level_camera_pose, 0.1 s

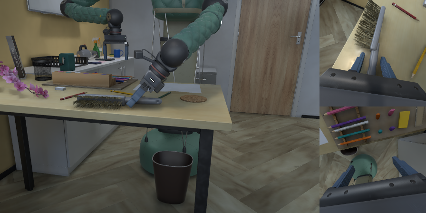R -240 106 1350, 0 100 0, -98 0 18, 110. L -87 201 770, -64 77 2, 2 -1 100, 46. Base. Camera 958, 1 27 96, 100 -2 0
R440527587500600500402500518110 L478550442436577502502499600046 B500500500

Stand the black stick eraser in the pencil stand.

L478547442
